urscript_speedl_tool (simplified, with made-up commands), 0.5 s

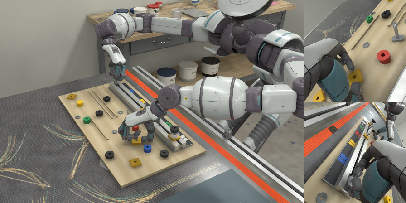R -172 741 1435, -14 98 -17, 55 -6 -83, 0, tips 24 46 133, 27 69 135, 9 56 78. L -55 788 1008, -6 100 0, 100 6 1, 20, tips 24 -30 133, 26 -87 136, 9 -54 93. Base. Camera 806, 0 52 86, 100 -1 0

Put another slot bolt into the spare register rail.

right: speedl(in_tool([0.005, -0.002, 0.015, -0.01, 0.11, 0.01]), a=5)
right: rq_move(255)
right: set_thumb([0.000, 0.000, 0.000])
right: set_index([0.000, 0.000, 0.000])
right: set_middle([0.000, 0.000, 0.000])
left: speedl(in_tool([0.000, 0.000, 0.002, 0.00, 0.00, 0.00]), a=5)
left: rq_move(222)
left: set_thumb([0.000, 0.001, -0.002])
left: set_index([0.000, 0.008, -0.002])
left: set_middle([0.000, 0.000, 0.000])
set_base([0.000, 0.000, 0.000])
